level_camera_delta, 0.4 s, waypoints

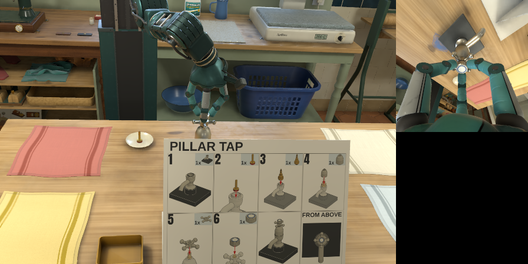R 52 498 840, -1 100 1, -90 0 -43, 23, tips 0 -21 151, 17 10 151, -16 9 151. Base. Camera 716, 4 55 83, 100 -7 0

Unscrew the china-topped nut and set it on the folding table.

R500500501499604500498t500500500i498499499m500499500 B500500500
